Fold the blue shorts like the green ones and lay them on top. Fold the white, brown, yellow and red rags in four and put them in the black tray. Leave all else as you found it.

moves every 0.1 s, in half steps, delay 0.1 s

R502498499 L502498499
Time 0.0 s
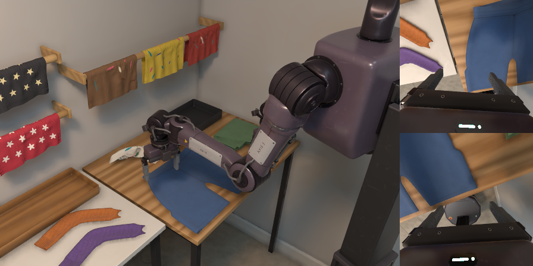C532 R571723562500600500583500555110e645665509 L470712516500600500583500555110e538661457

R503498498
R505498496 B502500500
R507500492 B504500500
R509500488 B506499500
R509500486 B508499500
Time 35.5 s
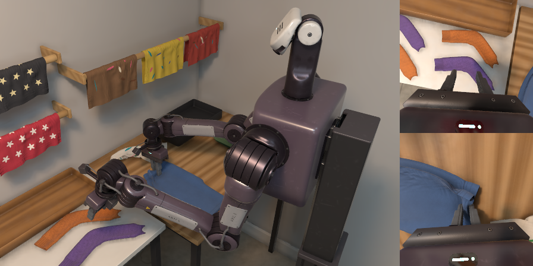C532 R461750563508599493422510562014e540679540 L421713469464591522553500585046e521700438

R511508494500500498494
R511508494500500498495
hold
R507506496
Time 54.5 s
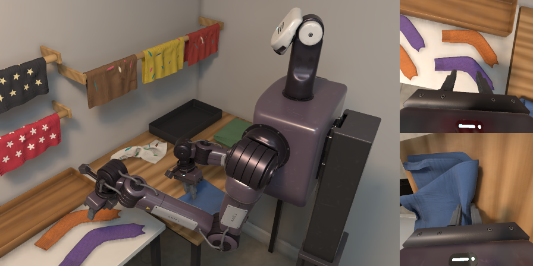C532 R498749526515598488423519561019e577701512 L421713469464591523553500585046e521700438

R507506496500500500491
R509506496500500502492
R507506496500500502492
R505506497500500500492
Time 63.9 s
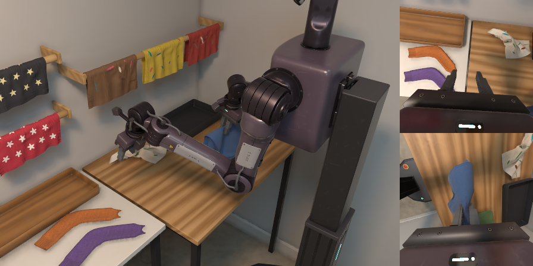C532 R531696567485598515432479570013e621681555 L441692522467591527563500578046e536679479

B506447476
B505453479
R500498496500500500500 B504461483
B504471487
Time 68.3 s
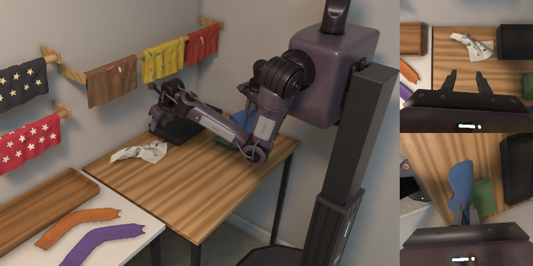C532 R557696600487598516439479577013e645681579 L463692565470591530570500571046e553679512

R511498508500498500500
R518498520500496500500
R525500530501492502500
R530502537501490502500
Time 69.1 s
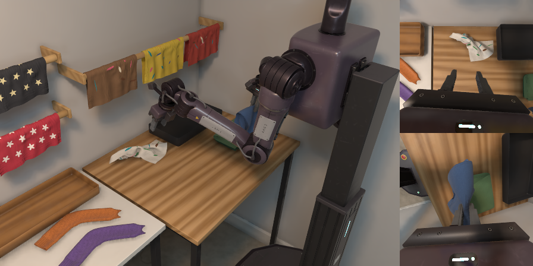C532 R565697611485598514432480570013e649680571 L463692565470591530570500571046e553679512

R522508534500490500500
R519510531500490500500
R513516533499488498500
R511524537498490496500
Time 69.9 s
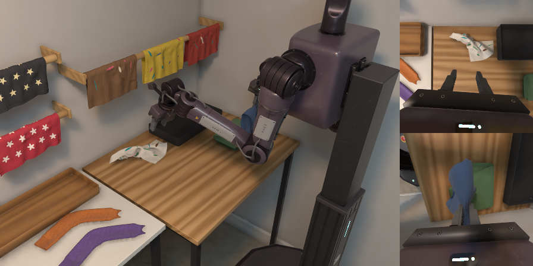C532 R570706626487599509421484559013e642681565 L463692565470591530570500571046e553679512

R476526520496500495500
R473526522498500496500
R473526522498500496500
R474526521496500495500
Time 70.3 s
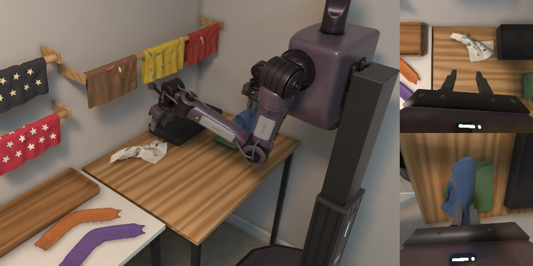C532 R564712632491599506420489559012e636681571 L463692565470591530570500571046e553679512

R474526521496500495500
R474526521497500495500
R474526521497500495500
R476526520496500495500
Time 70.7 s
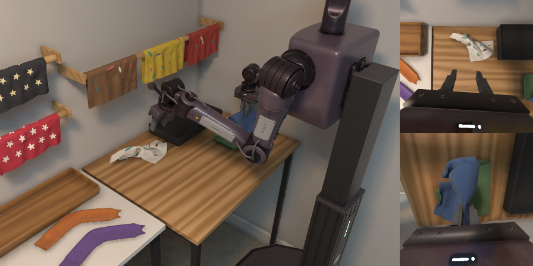C532 R558719637495600503420494559012e630681578 L463692565470591530570500571046e553679512

R477524517496500495500
R481522516498500496500
R487516510498500496500
R494508505
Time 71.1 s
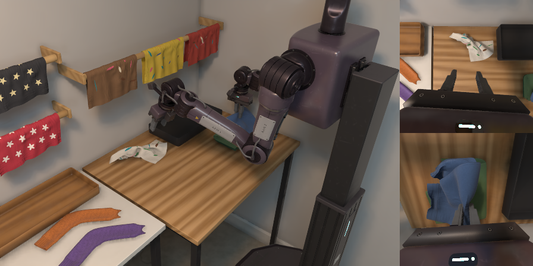C532 R553725641499600501419499559012e624679584 L463692565470591530570500571046e553679512

R496502502
R500500500500498500500
hold
hold
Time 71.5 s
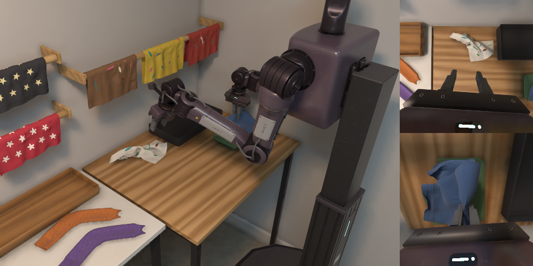C532 R551726642500600500419500559012e622679586 L463692565470591530570500571046e554679512

hold
hold
R501498497
hold
R501498497
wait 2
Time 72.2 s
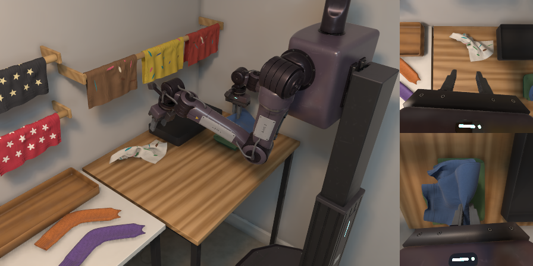C532 R551726642500600500419500559012e622679586 L463692565470591530570500571046e553679512

hold
R498502501499500498500
R493508503498500496500
R490516507498500496500
R486520509497500495500
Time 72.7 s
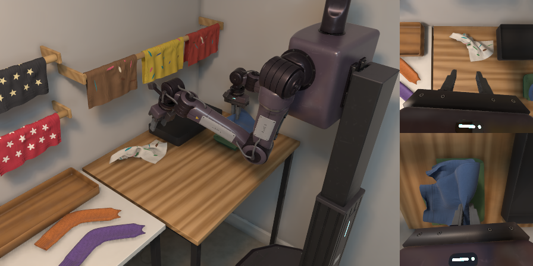C532 R550728643501600499419502559012e621678587 L463692565470591530570500571046e553679512

R486522509496500495500
R488522508496498495500
R492524506495498494500
R493524508497500493500
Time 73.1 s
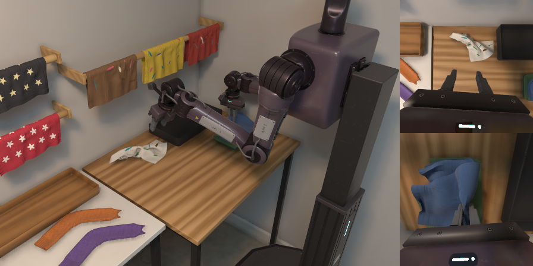C532 R547733645506600496419507558012e616676592 L463692565470591530570500571046e553679512

R494522505497500495500
R495520504496500495500
R498514501496500495500
R500508500
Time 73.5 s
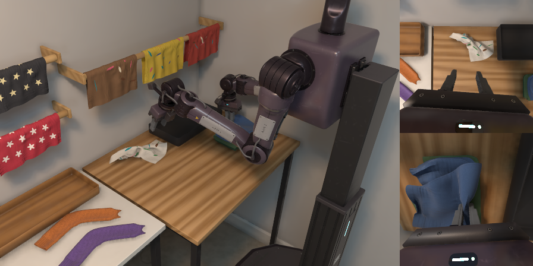C532 R545738646511599492420513558012e612673596 L463692565470591530570500571046e554679512

R500504500
hold
R502500499
hold
R502500499500500500510
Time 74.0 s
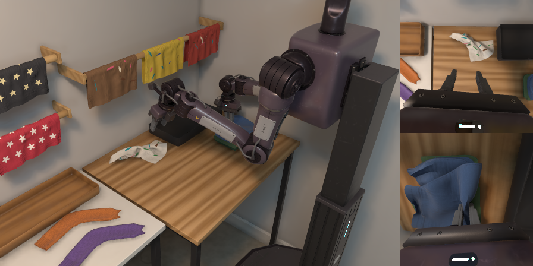C532 R545739646511599492420514558012e611672597 L463692565470591530570500571046e554679512

R500500500500500500506
R500498500500500500514
R499498503
R497498504500500500519
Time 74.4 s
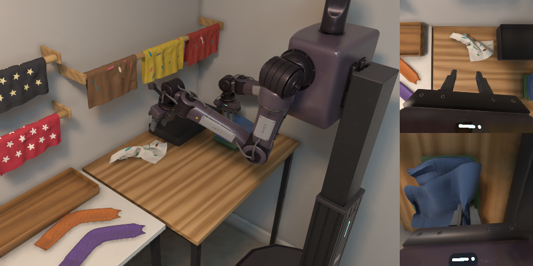C532 R544739646511599492420514558022e610672597 L463692565470591530570500571046e554679512

R499496503
R496490502501500502511
R495468503505508506500
R493446503510516511500
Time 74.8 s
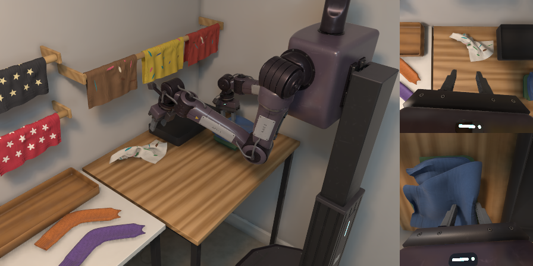C532 R543738647511599492420513559044e610671598 L463692565470591530570500571046e554679512

R494442501511518515500
R496446495511520515500
R497454493506522513500
R495460494501526511500
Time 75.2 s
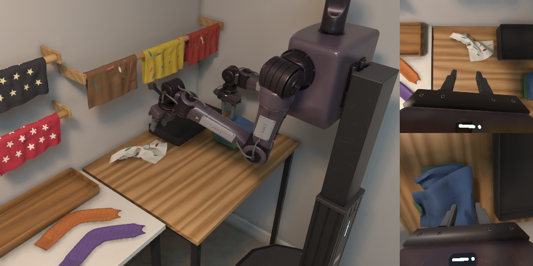C532 R541725647499600500429500571044e614675593 L463692565470591530570500571046e554679512

R495464494500526509500
R496464491500526509497
R495466489500526509500
R494466487500526509500
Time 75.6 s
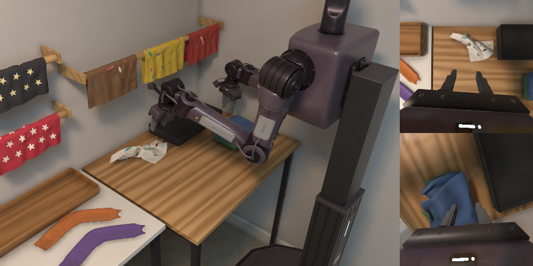C532 R540717646492600501445495584044e615676590 L463692565470591530570500571046e553679512

R493466486498526510500
R493468486498526510500
R491470486500526509500
R491472485500526509500
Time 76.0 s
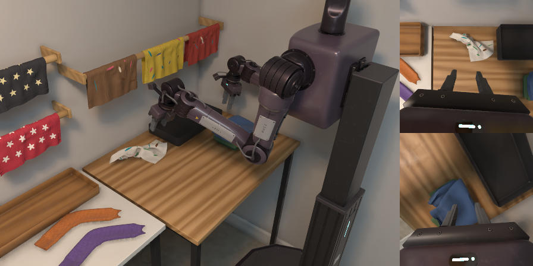C532 R538710643485599502464492593041e615677587 L463692565470591530570500571046e553679512

R490474483500526509500
R489476481500526509497
R489478481500526509500
R488480479498526510500
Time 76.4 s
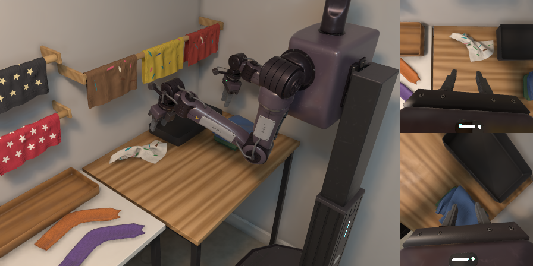C532 R535705639479598506484491598041e617677585 L463692565470591530570500571046e553679512

R490484478498526510500
R489486476500526509500
R488490479500524509500
R490494483500520509500
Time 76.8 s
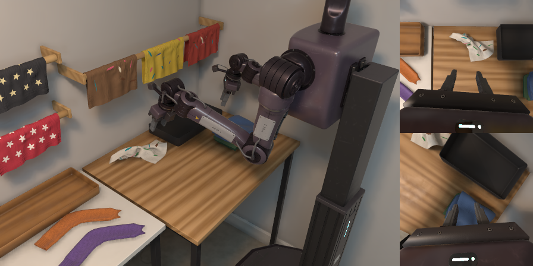C532 R532702634474596510505491599038e619678584 L463692565470591530570500571046e553679512

R493498486501514506500
R497498488500510504500
R499498494
hold
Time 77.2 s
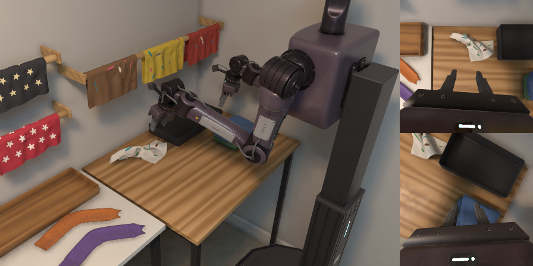C532 R530701632471595513515491598038e621679584 L463692565470591530570500571046e553679512

hold
B502504503
B508514511
B516527521
B523538529
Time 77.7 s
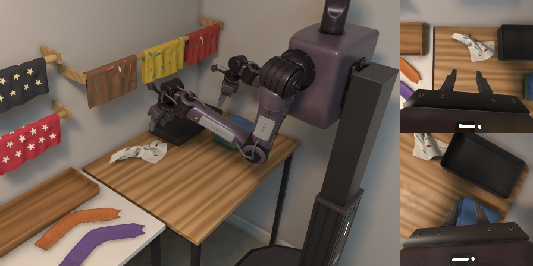C532 R527701630470595512514492599038e618679583 L461691563469591529569501572046e551679510

B526544534
B526544534
B523539530
B517529522
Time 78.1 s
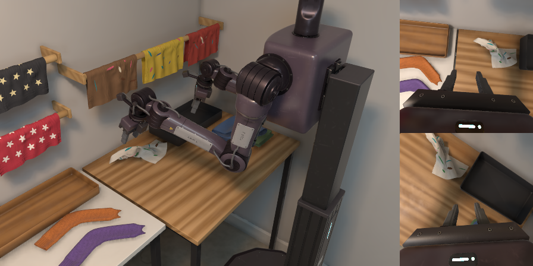C532 R494702615470595509504491600038e591679578 L435693541467591526562500578046e532679499

B509515512
hold
hold
hold
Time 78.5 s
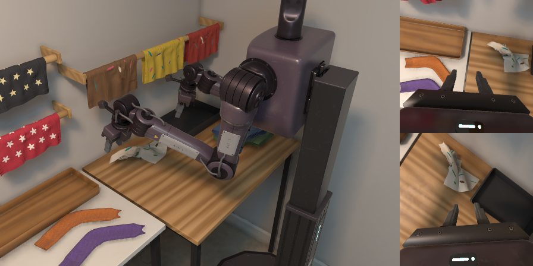C532 R482701607469595508500491600038e580679574 L426692530466591525559499581046e524679492

hold
hold
hold
hold
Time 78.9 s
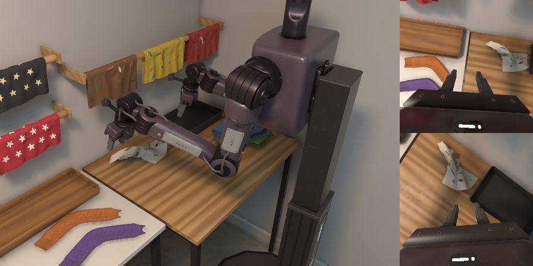C532 R483701608469595508500492600038e580679575 L427692532466591525559500581046e524679493

hold
hold
hold
R494504502500502500500 L504508507498506501500
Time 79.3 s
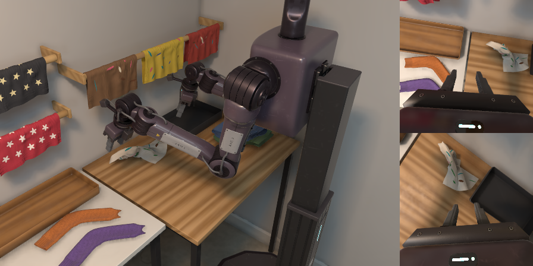C532 R483701608469595508500491600038e580679575 L427692531466591525559500581046e524679493

R486508502499504502497 L508518514496512499500
R480512502499508504500 L514530525493518498500
R478516502499510504500 L518536532493522498500
R476516505497510505500 L518538534493524498500
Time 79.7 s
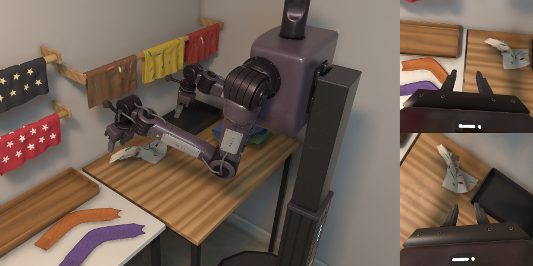C532 R480703608468594509503492600038e578678574 L428696535469592525565502576046e524679493

R474516505497510505500 L518538534491526498500
R476518505499510504500 L518536534492526500500
R478518504499510504500 L517534530494524500500
R488510501 L511520518496514499500
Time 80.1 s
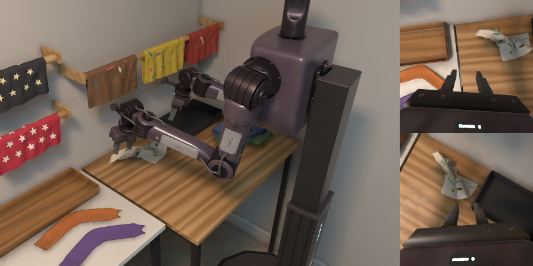C532 R474707609466593510511494599035e575677573 L432705542474594524579506562046e524679492

L506504505
R502498499e501500504 L504500501500502500497
R496506501499504502500e497498503 L510510512498508499500
R487514504497508503500e487496500 L516526525493518498500
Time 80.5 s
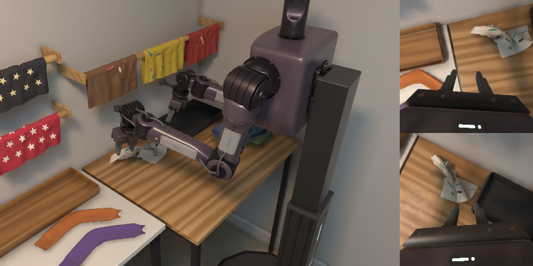C532 R472709610465593510514494599035e574677573 L433708545476594524583506556046e523679492

R479520506497510505500e480494497 L515534531491524498500
R477520507499510504500e484494501 L516534533491526498497
R481518506499510504500e485494504 L518530532493526498500
R483518507497510505500e488494508 L519530530494524500500
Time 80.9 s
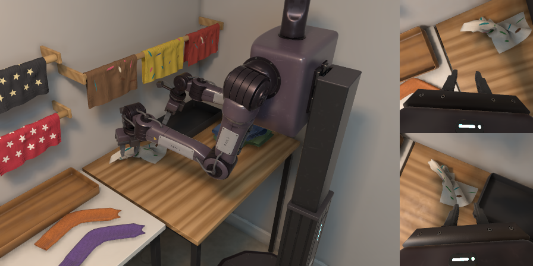C532 R467713611463592511521496598035e571676573 L436715551482596522591508541042e520679492

R486522508497510505500e490494509 L519530530492524500500
R486522508499510504500e489494512 L519528530491526498500
R486520508499510504500e488494508 L517526530493526498497
R488520508497510505497 L519526530493526498500
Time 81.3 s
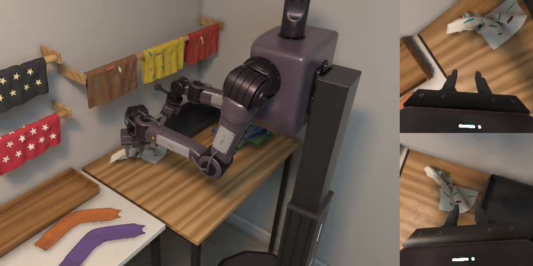C532 R463718613461591513529498596035e570675575 L440722558487597519597509522042e516678492

R490520509499510504500 L519524530495526497500
R490520509501510502500 L519524530499526498500
R490522509501510502500 L519524530501526498500
R490522509501510502500e487492518 L519524528501526496496
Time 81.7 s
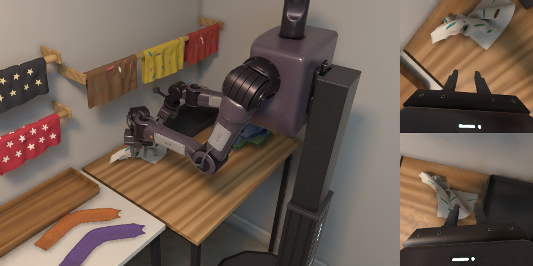C532 R460723615460590515536500593035e568674576 L443728565492598517600508502039e513676495

R490522509502510501500e487492520 L517522528503526497500
R491522511502512501500e483490513 L519522528503526497500
R492522509501512502500 L519522528501526498500
R492522509501510502500 L518520526501526498497
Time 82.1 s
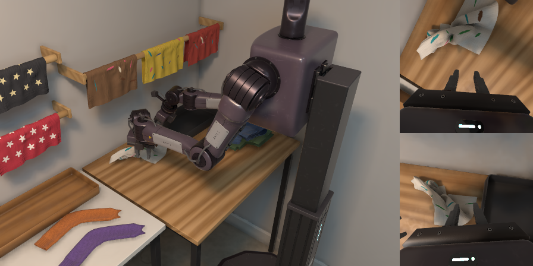C532 R457729617461590520544499590032e565673579 L447734571499598520598505481035e510674498

R492524507501510502500 L518520526501526498500
R494524508501512502497 L518520526501526496500
R495522510501512502500 L518518526501526496500
R494524508501510502500 L519516528503526497497
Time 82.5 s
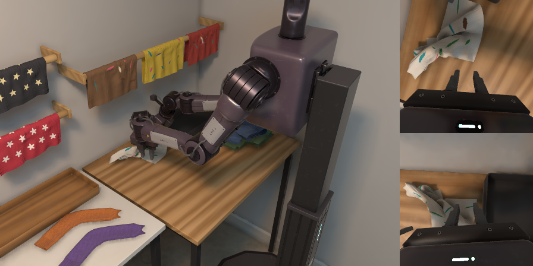C532 R455734619462589523551500586032e562671579 L451739577505598520592503462032e505671502

R494524508501510502500 L518516526503526497500
R496524507501510502500 L517516524501526498500
R496522507501510502500 L517512522501524498500
R498520507502510501500 L516510518501520498500
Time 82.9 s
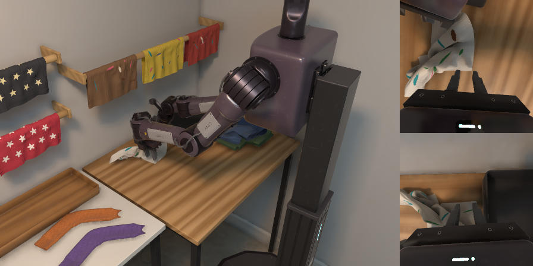C532 R453740621462589527558500581029e557668580 L454744584512597519583501444029e500667507

R499512504 L512508513501516498500
R502508501500504500500 L509504510501510498500
R502504501 L507500504500506500500
hold
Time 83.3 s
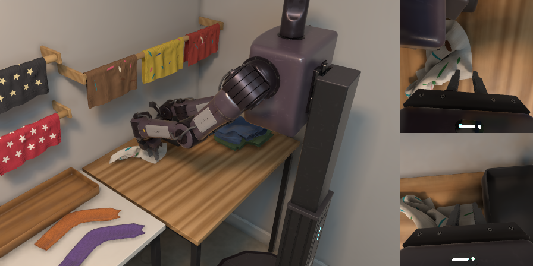C532 R452744623464588529562500578029e554665580 L456746587516597518575500434029e497662511

hold
L501496498
hold
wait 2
R506496500
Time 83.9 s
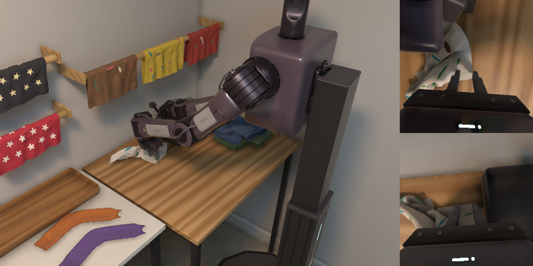C532 R452745623464588529563500578029e553665580 L456746587516597518574500433029e497662512

hold
hold
hold
R502500499 L503500497
R502506499 L501508498
